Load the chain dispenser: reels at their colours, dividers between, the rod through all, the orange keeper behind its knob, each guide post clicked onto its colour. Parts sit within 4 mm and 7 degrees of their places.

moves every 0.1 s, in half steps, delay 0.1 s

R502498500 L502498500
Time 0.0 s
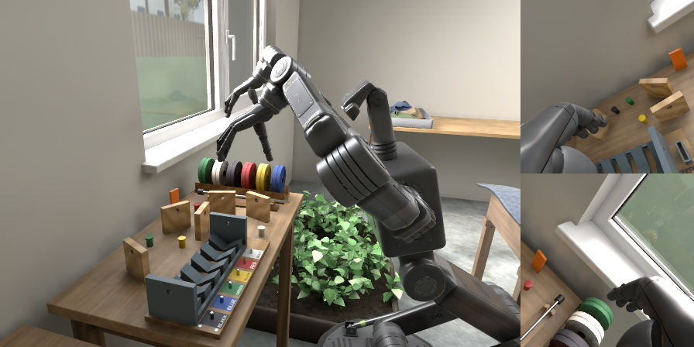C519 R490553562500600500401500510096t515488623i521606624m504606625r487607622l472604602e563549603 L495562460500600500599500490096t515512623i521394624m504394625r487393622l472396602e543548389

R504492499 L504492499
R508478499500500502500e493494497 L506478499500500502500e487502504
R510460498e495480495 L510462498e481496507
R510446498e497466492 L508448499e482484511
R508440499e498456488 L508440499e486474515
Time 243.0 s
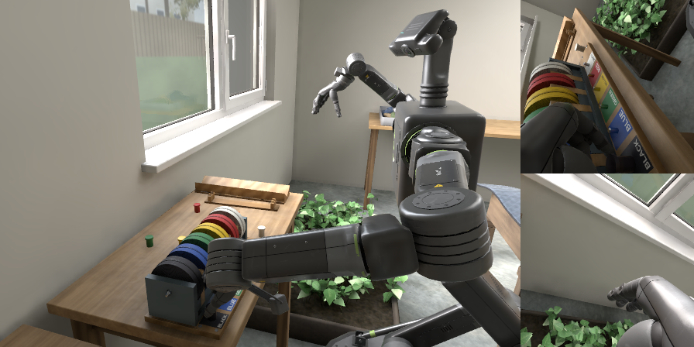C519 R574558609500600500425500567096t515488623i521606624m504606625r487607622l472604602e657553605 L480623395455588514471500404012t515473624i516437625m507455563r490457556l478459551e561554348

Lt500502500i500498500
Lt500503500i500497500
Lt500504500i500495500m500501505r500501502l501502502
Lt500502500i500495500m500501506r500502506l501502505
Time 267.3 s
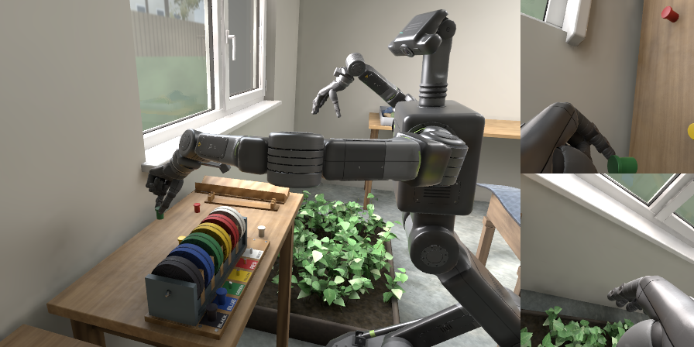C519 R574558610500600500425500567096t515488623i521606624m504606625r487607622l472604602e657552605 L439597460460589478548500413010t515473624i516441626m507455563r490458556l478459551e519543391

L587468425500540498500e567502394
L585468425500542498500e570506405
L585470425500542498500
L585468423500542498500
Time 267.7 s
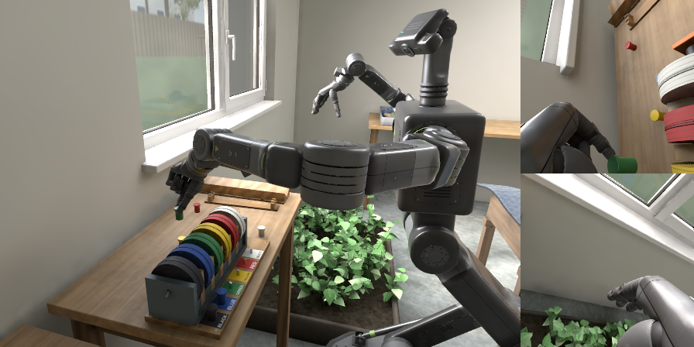C519 R574558610500600500425500566096t515488623i521606624m504606625r487607622l472604602e657552605 L456591447456589489523500403011t515473624i516441626m507455562r490458556l478459551e532543370

L585468425500542498500
L585472425500542498500
L585476425500542500500
L579500428500538500500
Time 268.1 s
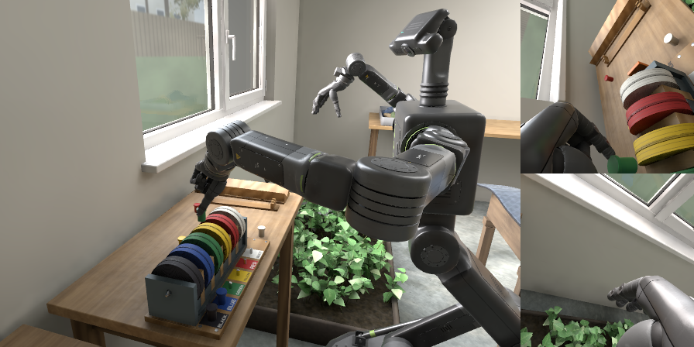C519 R574558610500600500425500567096t515488623i521606624m504606625r487607622l472604602e657552605 L472585433454589502496500400011t515473624i516441626m507455562r490458556l478459551e547546356

L570532435500536498500
L553570451500528498500
L530598472500516498500
L510610489498506498500
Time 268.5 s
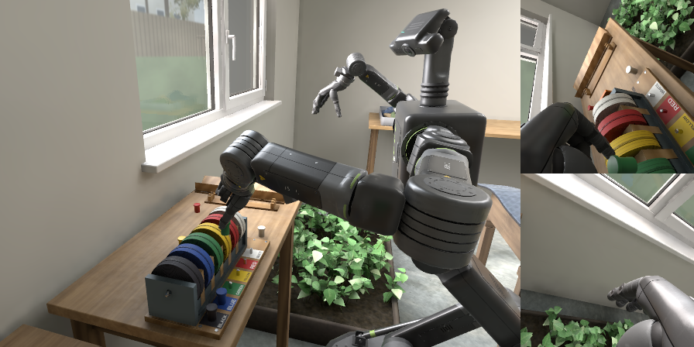C519 R574558610500600500425500567096t515488623i521606624m504606625r487607622l472604602e657552605 L486590421456589513473500404010t515473624i516441626m507455562r490458556l478459551e560550348

L501614496
L498598500
L500576500
L500548500
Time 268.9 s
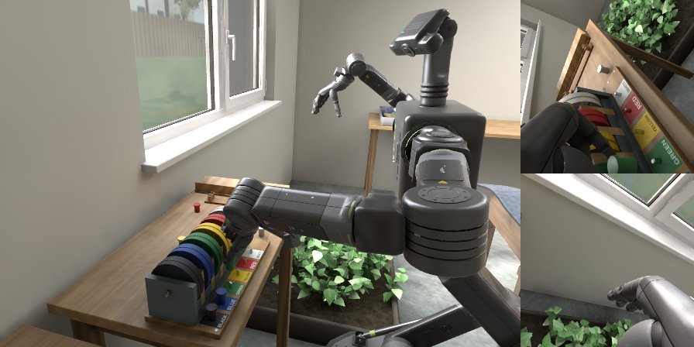C519 R574558610500600500425500567096t515488623i521606624m504606625r487607622l472604602e657552605 L488610420457589513470500405010t515473624i516441626m507455562r490458556l478459551e560552348

L500522500
hold
hold
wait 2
L498498502
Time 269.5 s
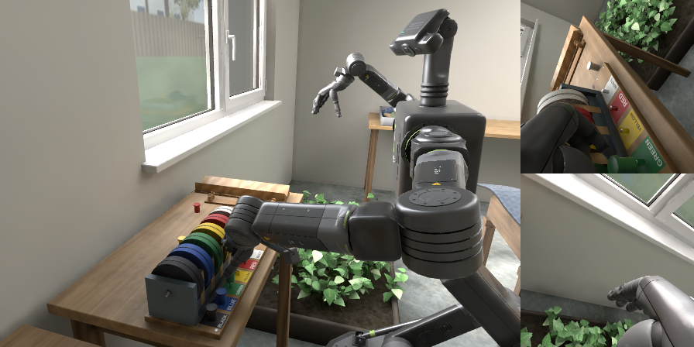C519 R574558610500600500425500567096t515488623i521606624m504606625r487607622l472604602e657552605 L488617420457589513470500405010t515473624i516441626m507455562r490458556l478459551e559553349

L497498504
hold
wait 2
L498502500502500500500
L498506502
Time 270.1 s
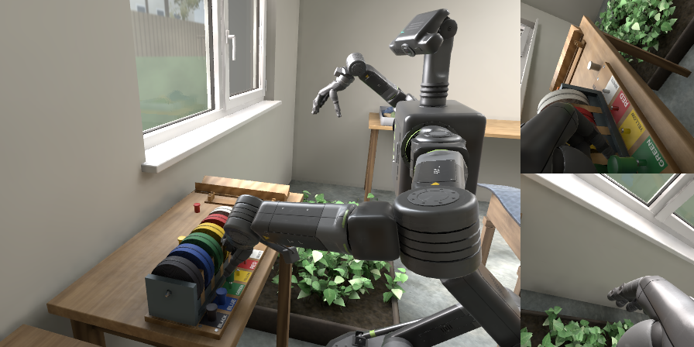C519 R574558610500600500425500567096t515488623i521606624m504606625r487607622l472604602e657552605 L487617420457589513470500405010t515473624i516441626m507455562r490458556l478459551e559553349

L497510504502500500500
L499510504502500500500
L500510502
L500512502502500500500
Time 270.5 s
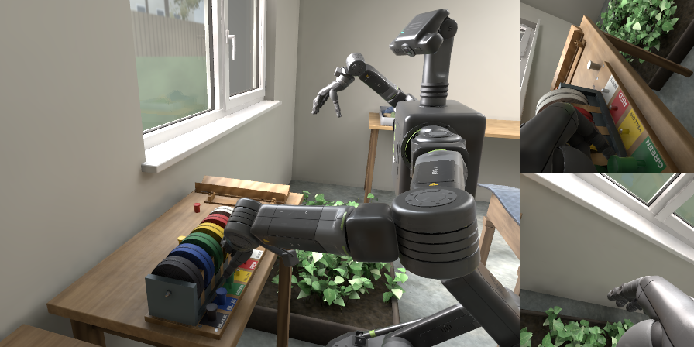C519 R574558610500600500425500567096t515488623i521606624m504606625r487607622l472604602e657552605 L487618421456589515470501405010t515473624i516441626m507455562r490458556l478459551e558554349

L500512500
L500512500
L498510500
L500512502
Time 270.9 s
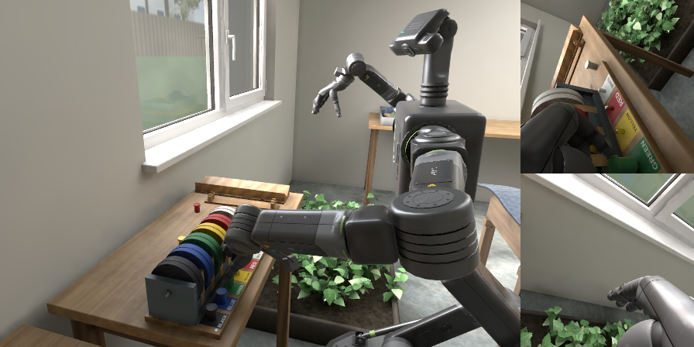C519 R574558610500600500425500567096t515488623i521606624m504606625r487607622l472604602e657552605 L487621421456589515470502405010t515473624i516441626m507455562r490458556l478459551e558554349

L500510500
L500506500
hold
hold
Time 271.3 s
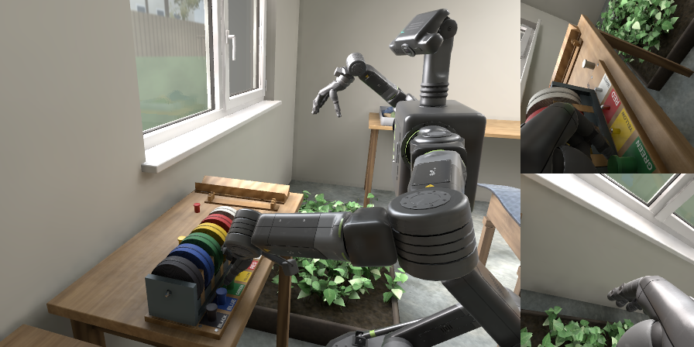C519 R574558610500600500425500567096t515488623i521606624m504606625r487607622l472604602e657552605 L487622421456589515470502405010t515473624i516441626m507455562r490458556l478459551e557554349

Lt502487497i502512496r500499499
Lt501495499i501504499r500499500
Lt500501500i500499500r500501500
Lt500501500i500499500r500501500
Lt500502500i500499500
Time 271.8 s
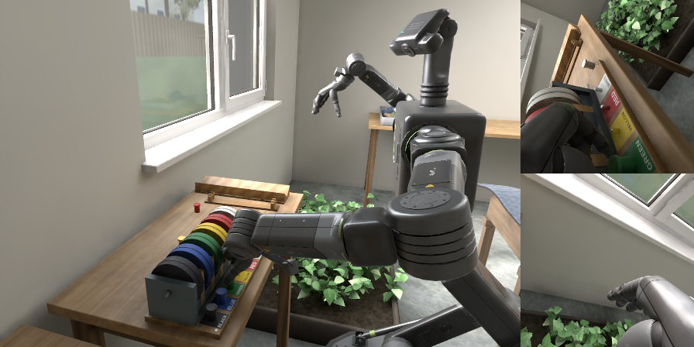C519 R574558610500600500425500567096t515488623i521606624m504606625r487607622l472604602e657552605 L487622421456589515470502405013t515475625i516438626m507455562r490458556l478458551e557554349

Lt500502500i500498500
Lt500505500i499494500m500500501r500500501l500500501
Lt500506500i499491499m500501505r500500503
Lt500503500m500503506r500501503l501502505
Lt500499500m500501507r500501507l500501503
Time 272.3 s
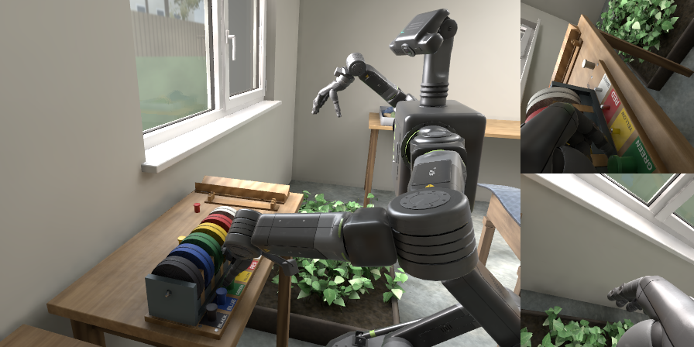C519 R574558610500600500425500567096t515488623i521606624m504606625r487607622l472604602e657552605 L487622421456589515470502405022t515480625i515431626m507456566r490459558l478459552e557554349

L500498500t500497500m499500506l501502504
L500484502m499499505l501502503
L501468504502502500500m500500502r500500502l501501503
L504468513508504497500m500499502r500500502
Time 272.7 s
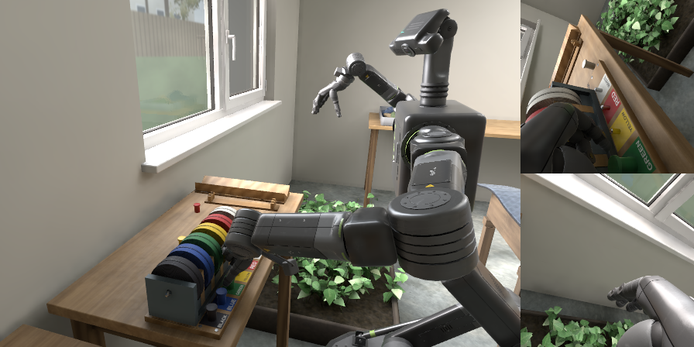C519 R574558610500600500425500567096t515488623i521606624m504606625r487607622l472604602e657552605 L487621421456589515470502405020t515478625i515428625m506457573r490460565l479462558e558554349

L509482519513508496500i500501500
L509498521513508494500l500500501e487496504
L509506519511508493500
L504510513
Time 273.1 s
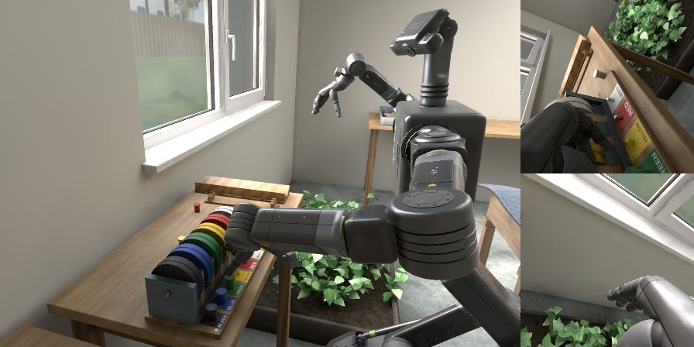C519 R574558610500600500425500567096t515488623i521606624m504606625r487607622l472604602e657552605 L489618425460588524466510407020t515478625i515429625m506456574r490460566l479461559e557554350

L506516503504502499500
L505518497
L505524493
L505528495
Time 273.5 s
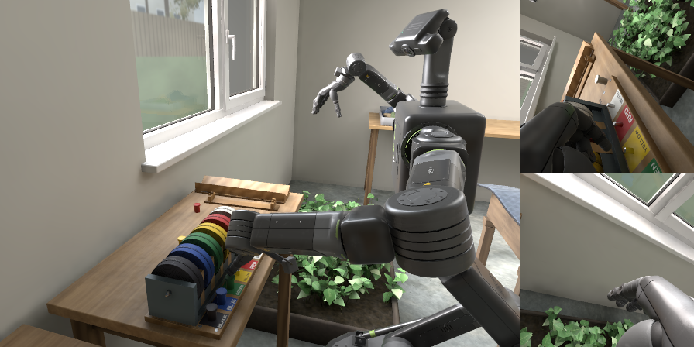C519 R574558610500600500425500567096t515488623i521606624m504606625r487607622l472604602e657552605 L491619426460588527465512407019t511476624i515429625m506456574r490460566l479461559e557554350

L503530494t506502501
L501528496t509503501
L500526498t512504502
Lt514505502
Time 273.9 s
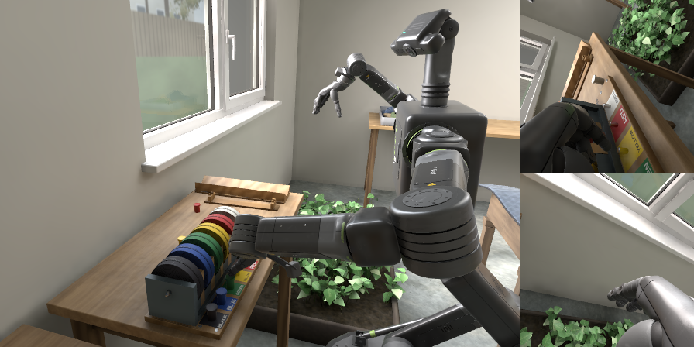C519 R575558610500600500425500566096t515488623i521606624m504606625r487607622l472604602e657552605 L491621425459587526465512407016t507474623i515429625m506456574r490460566l479461559e558554349

Lt516506503
Lt518506503
L500514498t519513502i500495500
L500492498t521517501i500493500
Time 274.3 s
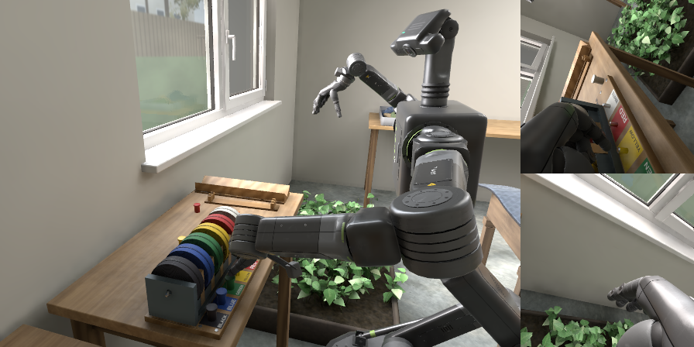C519 R574558610500600500425500567096t515488623i521606624m504606625r487607622l472604602e657552605 L491621425459587526465511407017t507474623i515429625m506456574r490460566l479461559e558554349

L500462498t522518501
L501426496t519516500
L494396503500496498500t503505500
L486386516498488498500t489496500
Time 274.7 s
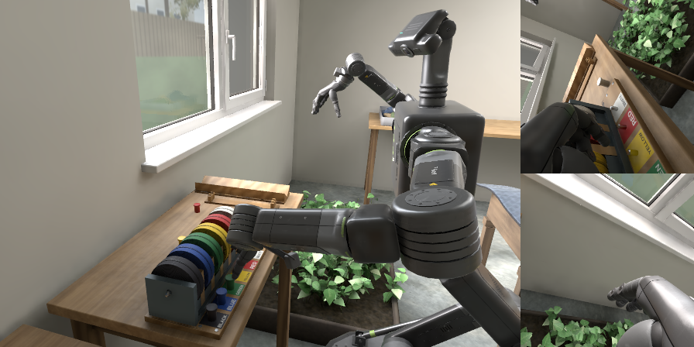C519 R574558610500600500425500567096t515488623i521606624m504606625r487607622l472604602e657552605 L491611425461588527465512407038t530492624i515422625m506456574r490460566l479461559e560553348

L471398534498478498500t487493500
L457428548496468497500t490494500
L447456559496462499500
L445478563496460499500e445478531
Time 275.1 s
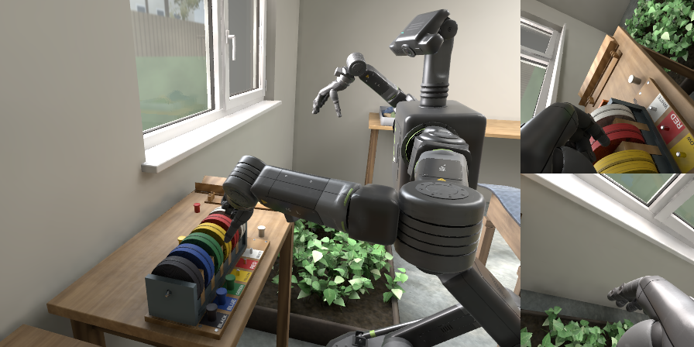C519 R574558610500600500425500567096t515488623i521606624m504606625r487607622l472604602e657552605 L485594431458589518480510403032t516486624i515422625m506456574r490460566l479461559e554550351

L445486563496458499500
L445490563496458499500
L444490565496458499500
L444492565496458499500
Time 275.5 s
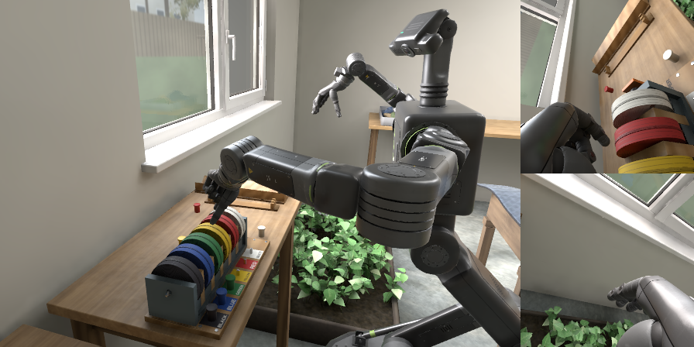C519 R574558610500600500425500567096t515488623i521606624m504606625r487607622l472604602e657552605 L476591441456590505504508400031t515485624i515422625m506456574r490460566l479461559e546547357

L443490563496458499500
L443492561496458499500
L443492561496458501500
L445492561494458499500
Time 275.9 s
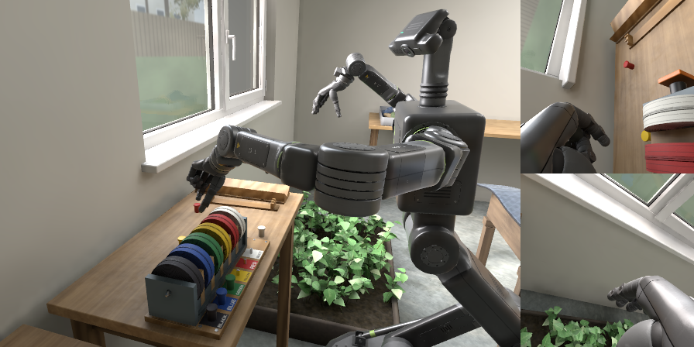C519 R574558610500600500425500567096t515488623i521606624m504606625r487607622l472604602e657552605 L465590453457590491531505405031t515485624i515422625m506456574r490460566l479461559e533542369

L445498561494458499500e445478593
L443508563496458499500e447484602
L448534555496462499500
L460570543496470499500
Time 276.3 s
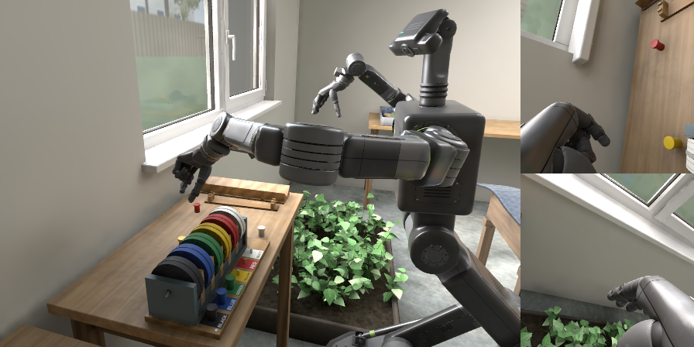C519 R574558610500600500425500567096t515488623i521606624m504606625r487607622l472604602e657553605 L453590466463590475558501419031t515485624i515422625m506456574r490460566l479461559e520538392

L472600526496480499500
L486612510
L496602499500496502500e491546519
L503580496
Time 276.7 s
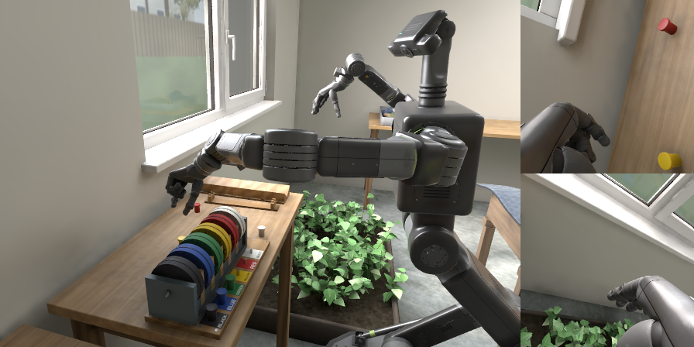C519 R574558610500600500425500567096t515488623i521606624m504606625r487607622l472604602e657553605 L448608471467589469568499426031t515485624i515422625m506456574r490460566l479461559e516548401

L502552498
L502526498
hold
hold
